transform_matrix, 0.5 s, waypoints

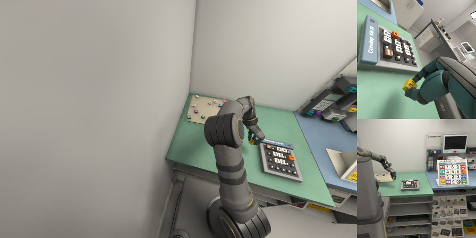R 412 -116 84, -7 -9 -99, -69 -71 11, 8, tips 13 25 104, 14 52 105, 6 38 53. Base. Camera 14 179 638, 62 16 -77, 26 -97 0
matrix: 0.720 -0.690 -0.072 0.412 -0.694 -0.714 -0.089 -0.116 0.010 0.114 -0.993 0.084; gripper: 0.008; thumb: 0.013 0.025 0.104; index: 0.014 0.052 0.105; middle: 0.006 0.038 0.053
base: 0.000 0.000 0.000

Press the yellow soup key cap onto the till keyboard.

matrix: 0.042 -0.993 -0.108 0.330 -0.999 -0.041 -0.006 -0.211 0.001 0.108 -0.994 0.079; gripper: 0.000; thumb: 0.017 0.054 0.090; index: 0.019 0.023 0.090; middle: 0.006 0.038 0.052
